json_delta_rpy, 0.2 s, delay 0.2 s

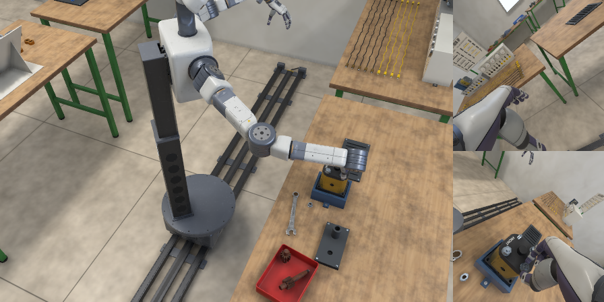R 477 -636 181, 1 0 -100, 54 84 1, 7, tips 15 31 124, 15 64 125, 6 44 74, -10 40 66, -22 39 60. L 646 424 217, 0 0 -100, -76 65 0, 96, tips 15 10 123, 21 -103 125, 4 -104 126, -13 -104 122, -29 -103 103. Base. Camera -216 -1457 1372, 19 66 -73, 95 -30 -3

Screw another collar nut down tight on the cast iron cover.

{"right": {"position": {"x": 0.4, "y": 0.2, "z": -0.2}, "rotation": {"roll": 0.0, "pitch": -0.4, "yaw": -0.9}, "grip": 0.00, "thumb": {"thumb_x": 0.1, "thumb_y": 10.5, "thumb_z": -2.6}, "index": {"index_x": 1.1, "index_y": -9.3, "index_z": -3.0}, "middle": {"middle_x": 0.0, "middle_y": 0.0, "middle_z": -2.9}, "ring": {"ring_x": 0.0, "ring_y": 0.1, "ring_z": -3.0}, "little": {"little_x": 0.8, "little_y": 1.0, "little_z": -2.1}}}
